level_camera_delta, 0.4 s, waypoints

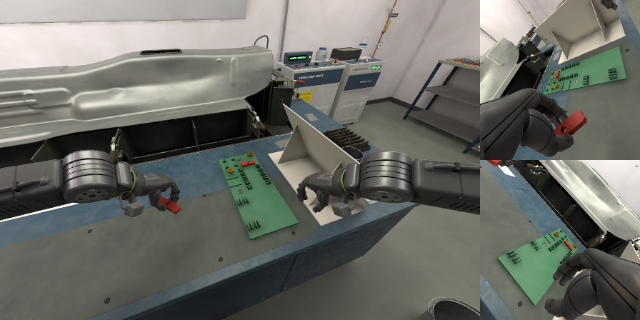R 181 392 289, 0 100 0, -50 0 86, 28, tips 12 19 104, 20 59 105, 5 59 105, -8 34 56, -18 33 50. L -187 391 288, 0 100 0, -50 0 -86, 15, tips 13 -25 104, 20 -53 105, 6 -52 105, -8 -35 48, -18 -34 43. Base. Head 0 40. Camera 1329, 0 65 76, 100 0 0

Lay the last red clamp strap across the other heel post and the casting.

R499500500500500500501t500500500i500501500m500500500r500500499l500500500 L499500500500500500485t502483494i499507498m499508496r500500501l500500500 B520532608 E501500
